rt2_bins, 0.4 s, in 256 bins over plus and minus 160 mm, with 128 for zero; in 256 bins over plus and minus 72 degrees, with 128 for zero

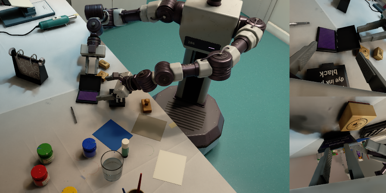R 491 -438 816, 77 25 -58, -31 95 1, 31. L 544 -348 813, -1 -84 -54, -99 -8 14, 104. Camera 1373 65 1755, -66 -18 -73, -33 94 7

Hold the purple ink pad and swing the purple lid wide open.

0 126 110 129 128 128 121 191 126 137 140 128 128 128 1
